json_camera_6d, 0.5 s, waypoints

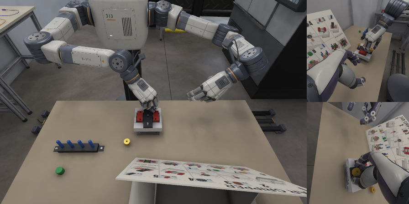R -24 16 677, -2 67 74, 84 42 -35, 30, tips 15 24 124, 24 69 125, 7 69 125, -10 40 63, -22 40 57. L 168 -40 631, -42 25 87, 69 -53 49, 47, tips 15 -16 124, 23 -78 125, 6 -78 125, -10 -40 66, -21 -39 60. Camera 607, 1 -67 -74
{"right": {"position": [-0.024, 0.016, 0.677], "rotation": [0.542, -0.617, 0.571, 0.840, 0.415, -0.349], "gripper": 0.030, "thumb": [0.015, 0.024, 0.124], "index": [0.024, 0.069, 0.125], "middle": [0.007, 0.069, 0.125], "ring": [-0.010, 0.040, 0.063], "little": [-0.022, 0.040, 0.057]}, "left": {"position": [0.168, -0.040, 0.631], "rotation": [-0.586, -0.808, -0.054, 0.690, -0.533, 0.489], "gripper": 0.047, "thumb": [0.015, -0.016, 0.124], "index": [0.023, -0.078, 0.125], "middle": [0.006, -0.078, 0.125], "ring": [-0.010, -0.040, 0.066], "little": [-0.021, -0.039, 0.060]}}

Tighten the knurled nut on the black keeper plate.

{"right": {"position": [-0.024, 0.015, 0.676], "rotation": [-0.307, -0.711, 0.633, 0.952, -0.219, 0.215], "gripper": 0.023, "thumb": [0.015, 0.029, 0.124], "index": [0.023, 0.066, 0.126], "middle": [0.006, 0.064, 0.125], "ring": [-0.010, 0.040, 0.066], "little": [-0.021, 0.039, 0.060]}, "left": {"position": [0.168, -0.040, 0.632], "rotation": [-0.586, -0.809, -0.054, 0.691, -0.533, 0.489], "gripper": 0.047, "thumb": [0.015, -0.016, 0.124], "index": [0.023, -0.078, 0.126], "middle": [0.006, -0.078, 0.125], "ring": [-0.010, -0.040, 0.065], "little": [-0.021, -0.039, 0.060]}}
